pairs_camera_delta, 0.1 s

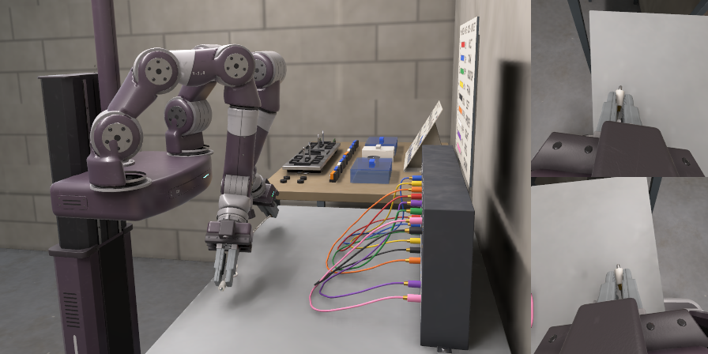R -87 212 1172, -10 84 -53, -99 -3 13, 12. L 18 103 1678, 37 55 75, 87 7 -48, 12. Base. Camera 510, -3 -98 -21

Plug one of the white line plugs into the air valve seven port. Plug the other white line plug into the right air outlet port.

R: position x=+28 y=-19 z=-19 rotation rx=-0.1 ry=-8.9 rz=+0.7 grip=-12 | L: position x=+18 y=-12 z=-50 rotation rx=+0.2 ry=+6.3 rz=+1.4 grip=-12 | base forward=+0 left=+0 turn_left=+0.0
